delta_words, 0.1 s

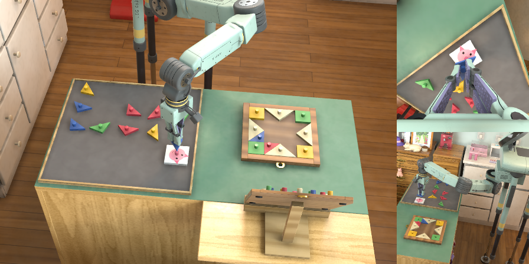R -32 1194 1043, 0 100 -1, -63 -1 -77, 10. Base. Camera 2022, 2 75 66, 100 -3 0

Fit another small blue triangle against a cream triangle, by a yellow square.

R right 64 down 1 away 4 ccw 2 close 10 B500500500
